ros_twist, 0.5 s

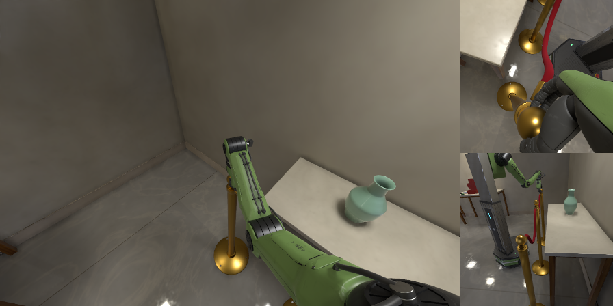R 604 -178 942, 59 15 -80, -77 -21 -61, 48, tips 16 14 125, 24 76 125, 7 77 126, -10 44 55. Base. Camera 130 -24 1547, 71 -21 -67, -28 -96 0

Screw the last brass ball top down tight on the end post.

twist: {linear: {x: 0.006, y: -0.004, z: 0.001}, angular: {x: -0.09, y: 0.07, z: 1.92}}
gripper: {position: 0.059}
thumb: {thumb_x: -0.002, thumb_y: -0.006, thumb_z: 0.000}
index: {index_x: 0.000, index_y: 0.012, index_z: 0.000}
middle: {middle_x: 0.000, middle_y: 0.010, middle_z: 0.000}
ring: {ring_x: 0.000, ring_y: -0.007, ring_z: 0.018}
cmd_vel: {linear: {x: 0.000, y: 0.000}, angular: {z: 0.000}}
